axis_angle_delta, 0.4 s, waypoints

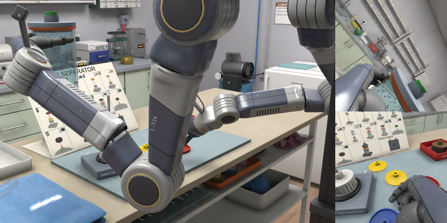R 471 -137 81, 37 53 -76, 82 -57 0, 25, tips 15 19 125, 15 74 125, 6 44 74, -10 40 64, -21 39 59. L 559 174 426, 34 -93 12, -94 -34 0, 94, tips 14 7 124, 20 -101 126, 4 -102 126, -13 -101 122, -28 -103 103. Base. Camera -280 663 515, 65 -70 -28, -73 -68 0

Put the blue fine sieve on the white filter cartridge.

right position: -1.2 -0.5 -1.4; rotation: -0.03 1.00 -0.06 0.4; gripper: 2.5; thumb: 0.0 0.0 0.0; index: 0.0 0.0 0.0; middle: 0.0 0.0 -0.1; ring: 0.0 0.0 0.1; little: 0.0 0.1 -0.1
left position: 0.0 0.0 0.1; rotation: -0.81 -0.42 0.41 0.1; gripper: 7.9; thumb: 0.2 -3.7 0.2; index: 0.1 2.0 0.3; middle: 0.1 1.2 0.0; ring: 0.0 0.6 0.1; little: 0.0 -0.1 0.0
base: 0.0 0.0 0.0
